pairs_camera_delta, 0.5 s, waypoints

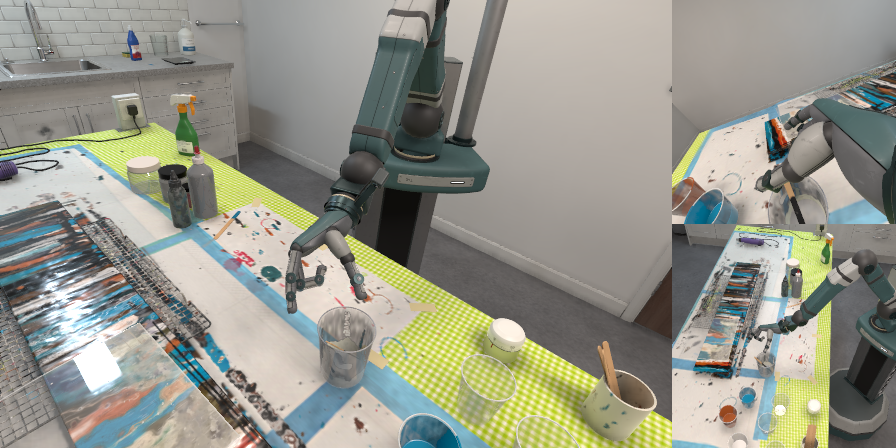R -14 105 524, 22 90 -38, -96 14 -23, 59, tips 15 -4 124, 15 97 125, 7 44 74. Camera 561, 6 -84 -53

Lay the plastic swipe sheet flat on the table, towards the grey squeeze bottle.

position x=-115 y=+23 z=+0 rotation rx=+18.6 ry=-20.5 rz=+16.3 grip=-1 thumb thumb_x=+0 thumb_y=+0 thumb_z=+0 index index_x=+0 index_y=+0 index_z=+0 middle middle_x=+0 middle_y=+0 middle_z=+0
